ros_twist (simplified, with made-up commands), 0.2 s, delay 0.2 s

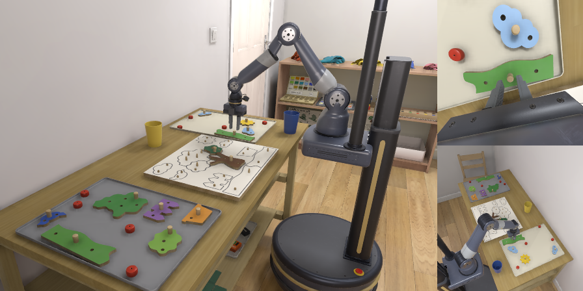R 525 102 879, 0 0 -100, -100 4 0, 30. Base. Camera -89 1579 1449, 40 -83 -39, -90 -43 1

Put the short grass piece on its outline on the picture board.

twist: {linear: {x: 0.000, y: 0.002, z: -0.009}, angular: {x: 0.00, y: 0.00, z: 0.00}}
gripper: {position: 0.030}
cmd_vel: {linear: {x: 0.000, y: 0.000}, angular: {z: 0.00}}
